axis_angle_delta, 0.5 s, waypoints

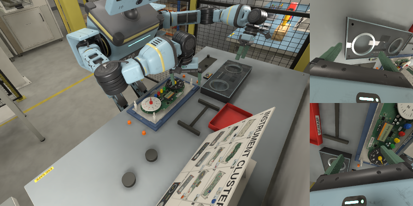R 512 -46 103, 5 12 -99, -87 -49 -10, 110. L 619 354 87, 0 -35 -94, 0 -94 35, 110. Base. Camera 848 -611 596, -51 51 -69, 75 65 -6

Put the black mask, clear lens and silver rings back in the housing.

right position: 6.2 7.3 0.9; rotation: 0.18 -0.18 0.97 35.3; gripper: 11.0
left position: 0.0 0.0 -0.1; rotation: 0.76 -0.56 0.32 0.3
